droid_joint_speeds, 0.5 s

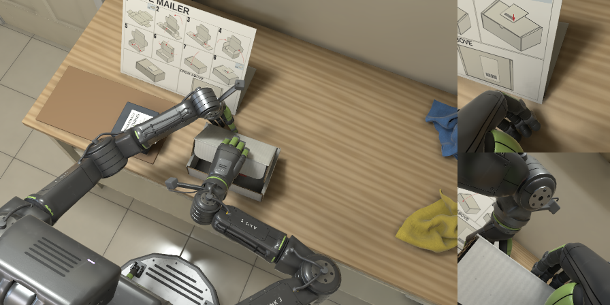R joints 70 35 -87 125 7 -84 84, 502 -56 960, 47 6 -88, 87 12 48, 43, tips 15 19 124, 21 77 125, 4 78 125, -13 75 121, -28 77 109. L joints 60 1 -46 55 30 -86 95, 630 1 860, -4 -55 -84, -59 -66 46, 37, tips 15 -21 125, 21 -73 125, 4 -73 125, -12 -73 122, -28 -76 109. Torso joints 409. Base. Camera 126 -263 2058, 32 18 -93, 48 -88 0

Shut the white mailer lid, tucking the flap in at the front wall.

[-0.20, 0.02, -0.22, 0.04, -0.59, -0.02, 0.20, 0.72, 0.000, 0.004, 0.001, 0.000, -0.008, -0.002, 0.000, -0.006, 0.000, 0.000, 0.000, 0.000, 0.000, -0.008, 0.000, 0.00, 0.00, 0.00, 0.00, 0.00, 0.00, 0.00, 0.56, 0.000, 0.000, 0.000, 0.000, 0.000, 0.000, 0.000, 0.000, 0.000, 0.000, 0.000, 0.000, 0.000, 0.000, 0.000, -0.001, 0.000, 0.000, 0.000]
